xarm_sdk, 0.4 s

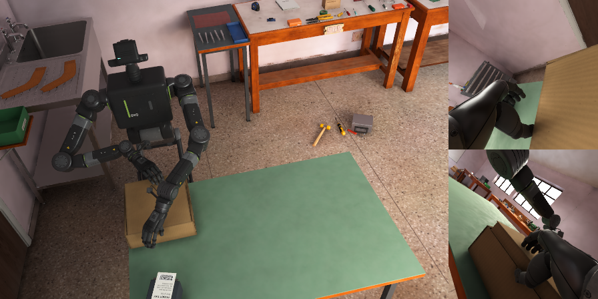R 370 23 115, 49 31 -81, 63 51 58, 53, tips 12 19 122, 21 87 125, 4 87 125, -13 85 122, -28 87 109. L 687 -8 94, 22 -3 -98, -65 74 -17, 62, tips 16 -7 125, 21 -85 126, 4 -85 125, -13 -85 121, -28 -87 109. Base. Camera 1712 236 1499, -73 7 -68, 17 98 -8
right.set_servo_cartesian([370.3, 23.3, 115.4, 144.3, 2.9, 126.6])
right.set_gripper_position(465)
right.move_thumb(12.3, 19.1, 122.5)
right.move_index(21.3, 86.7, 124.6)
right.move_middle(3.9, 86.7, 125.2)
right.move_ring(-12.8, 85.3, 122.0)
right.move_little(-27.9, 87.2, 109.2)
left.set_servo_cartesian([687.1, -8.4, 93.7, -170.1, 8.0, -137.3])
left.set_gripper_position(553)
left.move_thumb(16.3, -7.4, 124.9)
left.move_index(21.3, -84.6, 125.6)
left.move_middle(3.6, -85.0, 125.4)
left.move_ring(-12.6, -85.0, 121.4)
left.move_little(-27.6, -87.0, 109.2)
base.move(0.0, 0.0, 0.0)

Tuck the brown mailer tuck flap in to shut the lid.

right.set_servo_cartesian([370.1, 23.8, 94.0, 144.8, 2.7, 126.6])
right.set_gripper_position(609)
right.move_thumb(18.4, -1.9, 124.0)
right.move_index(21.3, 82.2, 125.6)
right.move_middle(4.1, 83.9, 125.0)
right.move_ring(-12.8, 85.4, 122.0)
right.move_little(-27.4, 86.7, 109.1)
left.set_servo_cartesian([687.0, -8.2, 94.1, -170.1, 8.0, -137.2])
left.set_gripper_position(542)
left.move_thumb(15.6, -8.9, 124.9)
left.move_index(21.3, -84.7, 125.6)
left.move_middle(3.6, -84.5, 125.4)
left.move_ring(-12.5, -85.2, 121.4)
left.move_little(-27.2, -86.2, 109.2)
base.move(-0.1, -0.1, 0.0)
